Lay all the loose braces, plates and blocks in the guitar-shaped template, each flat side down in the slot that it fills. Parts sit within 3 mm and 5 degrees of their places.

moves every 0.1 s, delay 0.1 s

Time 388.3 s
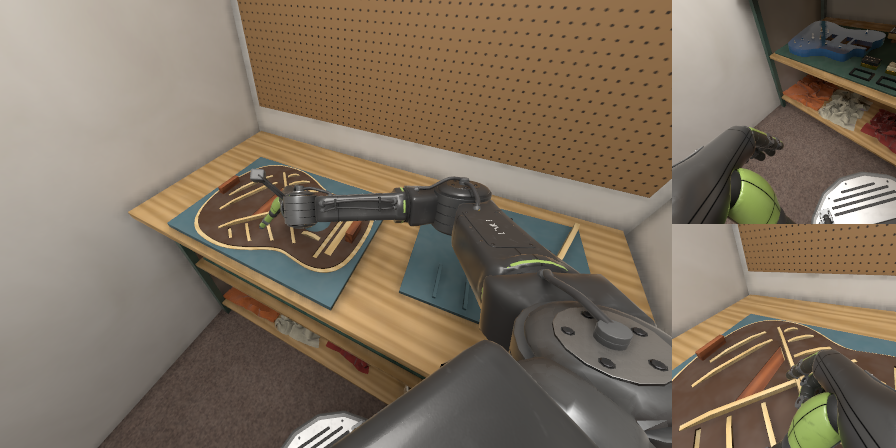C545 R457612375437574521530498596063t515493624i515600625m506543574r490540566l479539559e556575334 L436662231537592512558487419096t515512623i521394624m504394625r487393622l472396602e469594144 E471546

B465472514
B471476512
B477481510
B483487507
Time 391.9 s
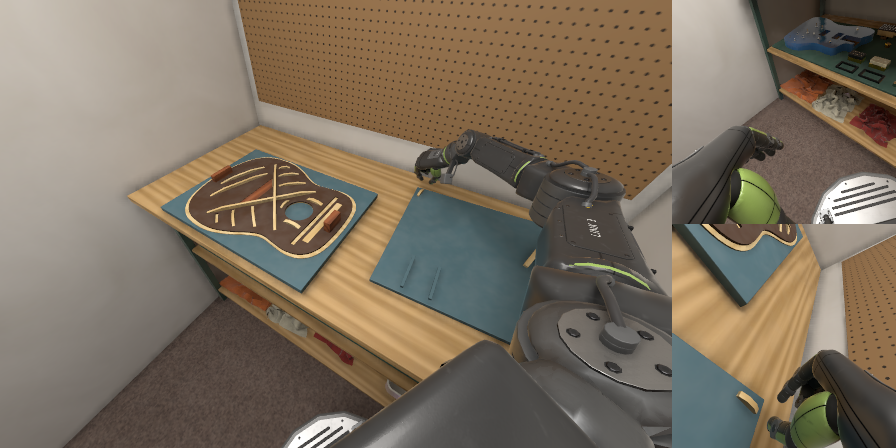C546 R581629427525591533420500561008t515530624i515563626m506543574r490540566l479539560e597568326 L443668233537592512558487420096t515512623i521394624m504394625r487393622l472396602e476600145 E471546

hold
R499500500
hold
hold
R498504499
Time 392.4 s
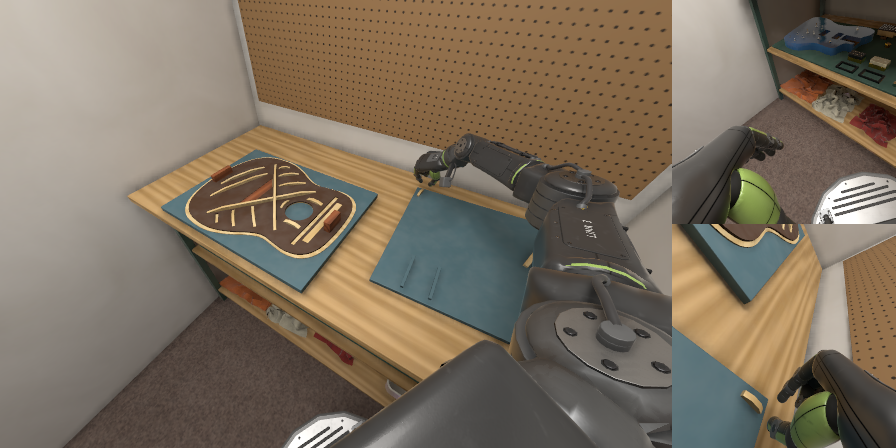C546 R581630427525591533420500561008t515530624i515563626m506543574r490540566l479539560e596569326 L443668233537592512558487420096t515512623i521394624m504394625r487393622l472396602e476600146 E471546

R496508498501501500500
R495511498
R497512498501501499500
R497513499
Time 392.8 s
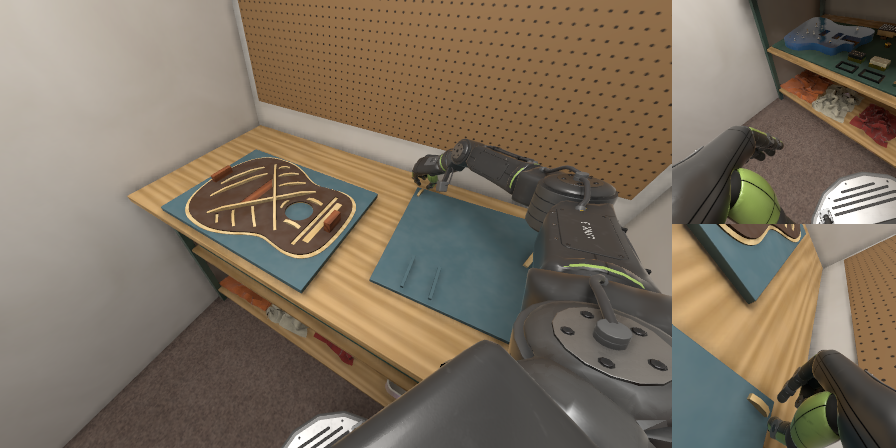C546 R580633427526591534421500561008t515530624i515563626m506543574r490540566l479539560e596570325 L443668233537592512558487420096t515512623i521394624m504394625r487393622l472396602e476600146 E471546

R499512499
R500509500
R499506500
R499504500
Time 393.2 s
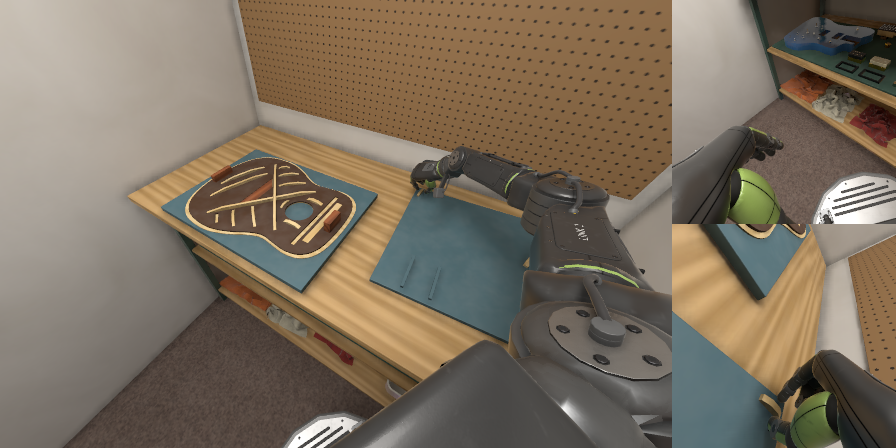C546 R580637427527590534421500562008t515530624i515563626m506543574r490540566l479539560e595572326 L443668233537592512558487420096t515512623i521394624m504394625r487393622l472396602e476600145 E471546

hold
hold
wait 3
R499499499
hold
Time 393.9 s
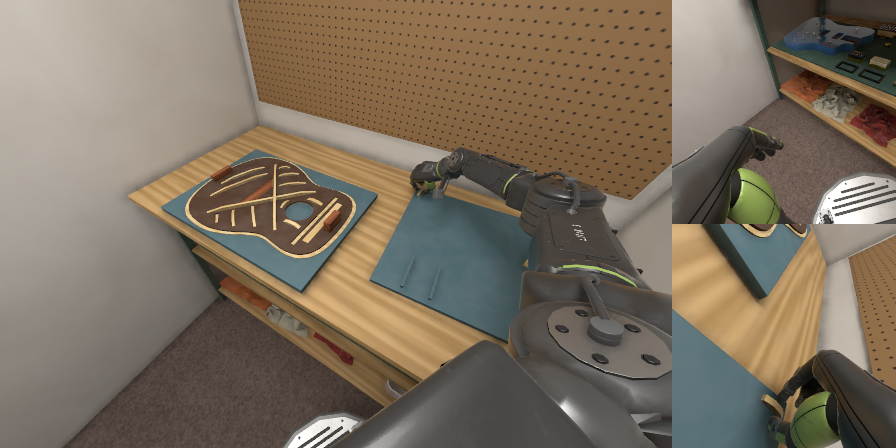C546 R580638427526590534421500562008t515530624i515563626m506543574r490540566l479539560e595572326 L443668233537592512558487420096t515512623i521394624m504394625r487393622l472396602e476600146 E471546

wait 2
R499501500t500504501i501494500
R499502500
Rt500505500i501494500
Rt500506500i500494500
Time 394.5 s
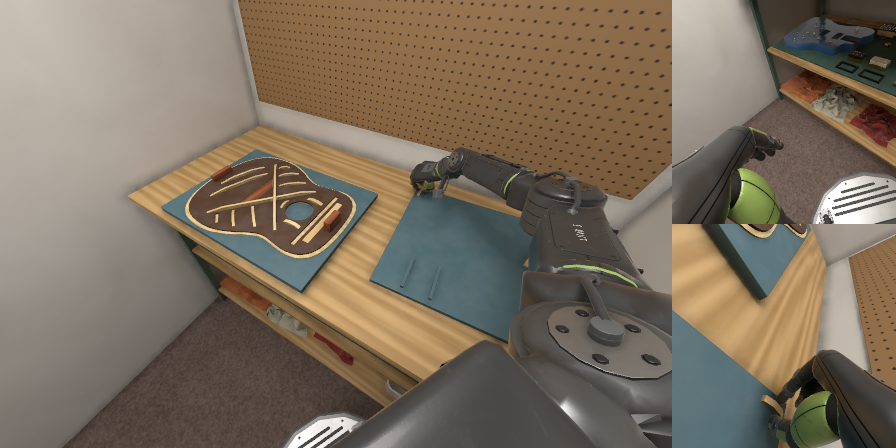C546 R580638426526590534421500562003t515533625i516559626m506543574r490540566l479539560e595572326 L443668233537592512558487420096t515512623i521394624m504394625r487393622l472396602e476600146 E471546

Rt500506500i500494500
Rt500501499i500496499
Rt500505497i501493497m500500499r500500499l500500499
Rt501508497i502492497m500500497r500500497l500500497
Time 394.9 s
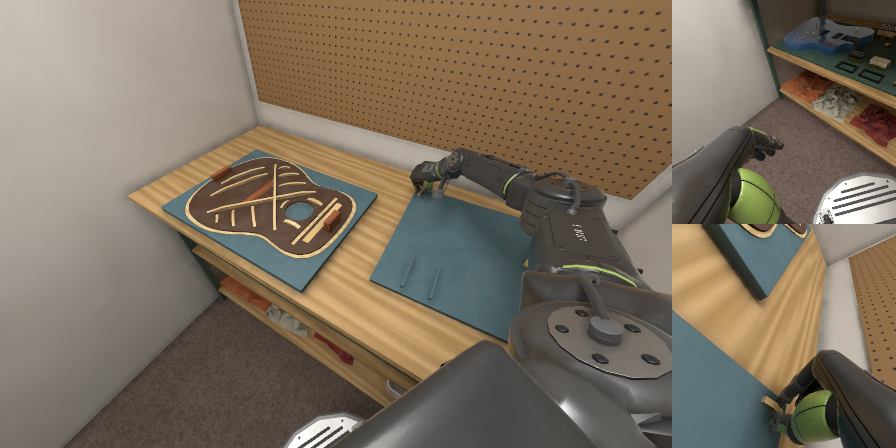C546 R580638427526590534421500562000t515536625i516555627m506543574r490540566l479539560e595572326 L443668233537592512558487420096t515512623i521394624m504394625r487393622l472396602e476600146 E471546

Rt501511497i501496498
Rt501510497i500497498m500500497r500500497l501500497
Ri500497498m500500497r500500497l501501497
R499500500
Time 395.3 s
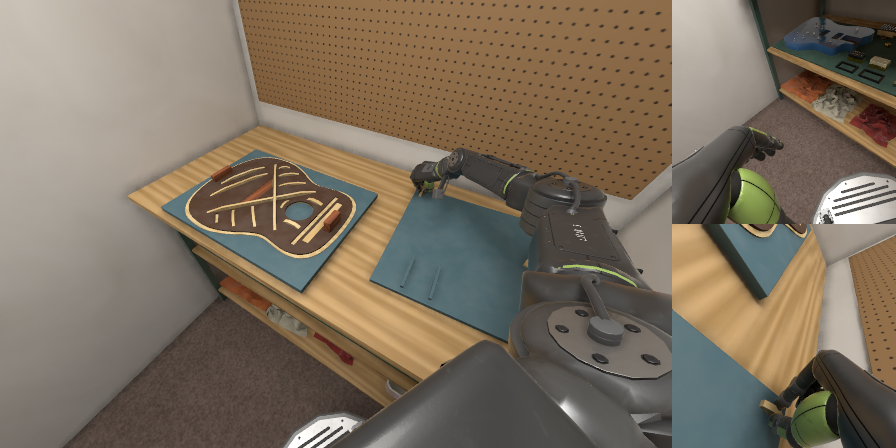C546 R580638426526590534421500562000t515534625i517552626m506543571r490540563l479539557e595572326 L443668233537592512558487420096t515512623i521394624m504394625r487393622l472396602e476600146 E471546

R499496500i501497498m500500497r500500497l500500498
R499492499i501497498m500500497l500500498
R500485499
R500479499i500497498m500501498r500501498l500501499
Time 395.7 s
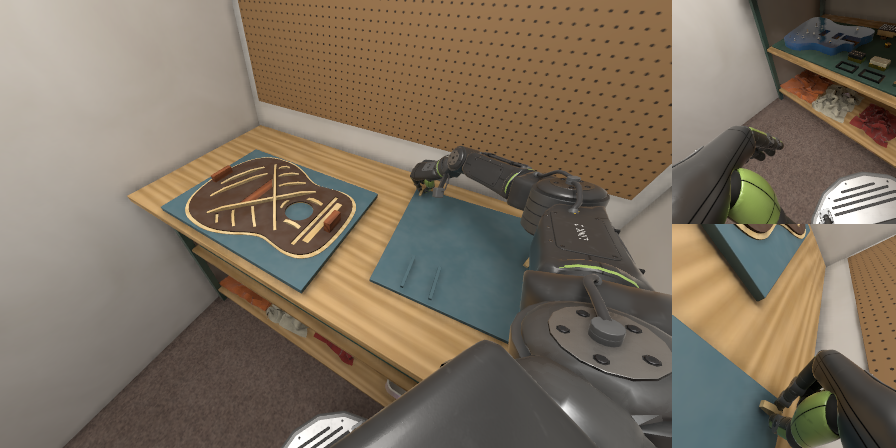C546 R580637426526590534421500562000t515534625i517552626m506543567r490540560l479540554e596571325 L443668233537592512558487420096t515512623i521394624m504394625r487393622l472396602e476600145 E471546

R500473500
R499472499
R499474499t502510497i501497498m500500499r499501499l500501499e506486497
R499479500
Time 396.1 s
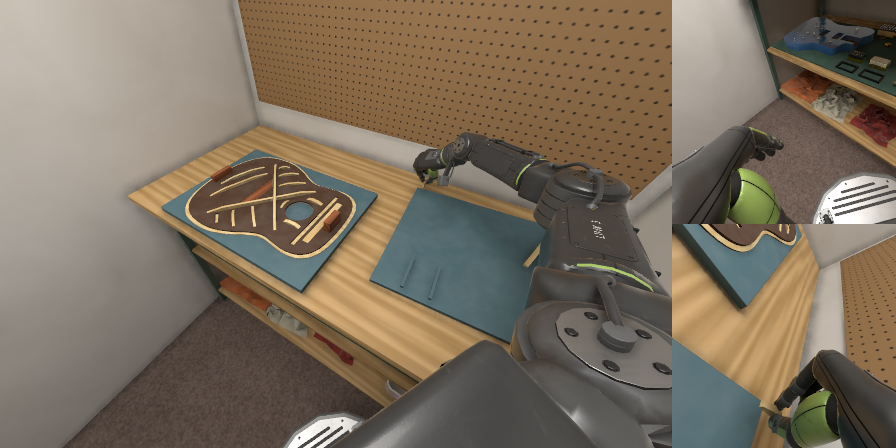C546 R580626426526590534421500562000t515534625i517552626m506544565r490541558l479540553e599567324 L443668233537592512558487420096t515512623i521394624m504394625r487393622l472396602e476600146 E471546

R499485500
R499491500
hold
R499499500
